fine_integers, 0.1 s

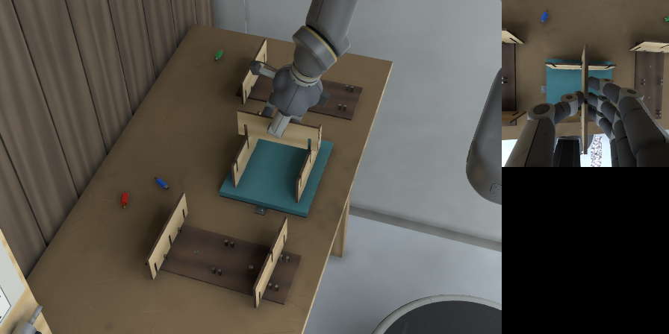R 563 -23 1017, 34 -8 -94, 6 -99 10, 0, tips 0 -13 175, 30 10 178, 0 10 177, -30 11 177. Base. Camera 131 965 2083, 30 -59 -74, -91 -42 -3
56304,-2295,101717,30031,1171,5211,0,0,-1263,17494,3034,999,17784,0,994,17738,-3034,1054,17713,0,0,0

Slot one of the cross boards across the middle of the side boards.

56312,-2290,101406,30031,1167,5211,2,0,1134,16192,3034,-320,17252,0,-231,17204,-3034,-166,17186,7,0,3
